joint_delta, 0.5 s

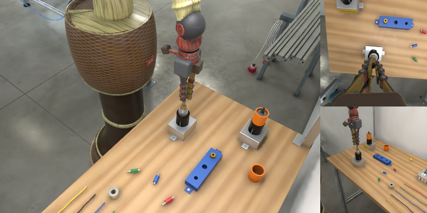R joints 22 11 39 103 0 26 -23, 462 -177 200, 0 0 -100, 0 -100 0, 7. Torso joints 410. Base. Camera 738 -794 883, -35 57 -74, 85 52 0

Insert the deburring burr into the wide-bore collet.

R500528516486502469498493 B500500500
